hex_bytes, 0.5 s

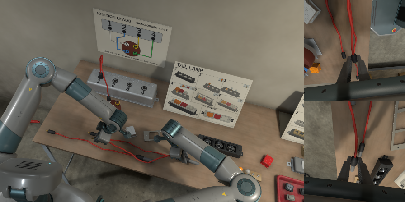R 263 1124 457, 38 92 -8, 27 -3 96, 21. L -164 1124 545, -40 91 12, -21 3 -98, 17. Base. Camera 1221, 8 82 57, 100 -9 0

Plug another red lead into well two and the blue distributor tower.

BCBBEF5007D7C6A8D6FDD648507731823BD5768FFB800800800
